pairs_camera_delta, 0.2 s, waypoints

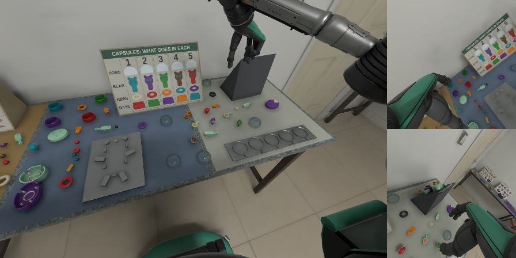R 160 -237 515, -4 65 76, 83 -40 38, 66, tips 15 6 124, 24 87 126, 7 87 125, -10 40 66, -22 40 59. L -408 -140 249, -3 66 75, 24 74 -63, 96, tips 15 12 123, 24 -105 124, 6 -106 125, -10 -40 66, -21 -39 60. Base. Head -14 42. Camera 492, 3 -65 -76

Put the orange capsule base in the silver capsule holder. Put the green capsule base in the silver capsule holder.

R: position x=-2 y=+0 z=-1 rotation rx=+0.0 ry=+0.2 rz=-0.1 thumb thumb_x=+0 thumb_y=+0 thumb_z=+0 index index_x=+0 index_y=+0 index_z=+0 middle middle_x=+0 middle_y=+0 middle_z=+0 ring ring_x=+0 ring_y=+0 ring_z=+0 little little_x=+0 little_y=+0 little_z=+0 | L: position x=-2 y=+1 z=+0 rotation rx=+0.1 ry=+0.2 rz=-0.1 thumb thumb_x=+0 thumb_y=+0 thumb_z=+0 index index_x=+0 index_y=+0 index_z=+0 ring ring_x=+0 ring_y=+0 ring_z=+0 little little_x=+0 little_y=+0 little_z=+1 | base forward=+18 left=+35 turn_left=+5.9
